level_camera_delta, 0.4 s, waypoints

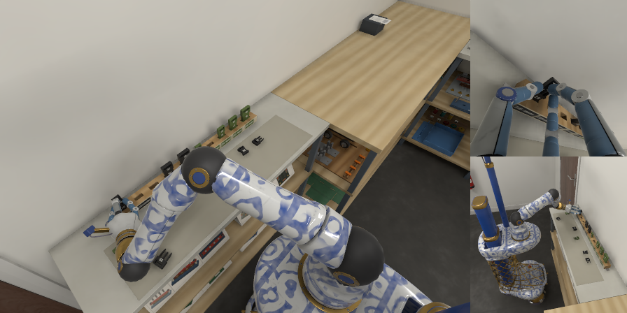R -385 723 405, -49 28 83, 70 -44 56, 15, tips 0 -19 147, 8 3 146, -10 16 151. Base. Camera 793, -2 77 64, 100 2 0

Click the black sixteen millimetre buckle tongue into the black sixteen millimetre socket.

R504487499494489492499t500500500i500500500m500500500 B500500500
